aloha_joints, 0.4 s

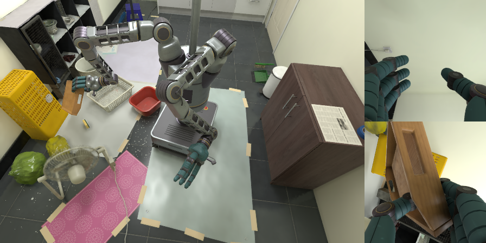R joints 57 70 -25 106 3 -87 -2, 273 -930 614, 37 -89 -26, 38 -11 92, 7, tips 0 -19 231, 37 15 235, 0 16 235, -37 16 235. L joints -21 99 -48 117 11 -112 -146, 745 206 748, 98 -21 1, -1 1 100, 84, tips 0 58 232, 37 -55 235, 0 -55 235, -37 -55 235. Torso joints 11. Camera 1103 293 1772, -57 -17 -81, -33 94 3
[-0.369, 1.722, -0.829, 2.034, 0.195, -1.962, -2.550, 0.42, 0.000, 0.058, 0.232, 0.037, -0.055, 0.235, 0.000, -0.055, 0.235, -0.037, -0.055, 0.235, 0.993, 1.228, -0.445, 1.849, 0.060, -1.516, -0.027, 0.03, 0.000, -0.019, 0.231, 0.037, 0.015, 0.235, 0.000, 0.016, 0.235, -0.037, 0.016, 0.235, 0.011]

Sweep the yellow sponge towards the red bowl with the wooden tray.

[-0.371, 1.718, -0.830, 2.039, 0.193, -1.961, -2.548, 0.42, 0.000, 0.058, 0.232, 0.037, -0.055, 0.235, 0.000, -0.055, 0.235, -0.037, -0.055, 0.235, 0.986, 1.350, -0.350, 1.698, 0.236, -1.443, -0.085, 0.00, 0.000, 0.002, 0.224, 0.037, 0.001, 0.229, 0.000, 0.003, 0.229, -0.037, 0.001, 0.228, 0.008]
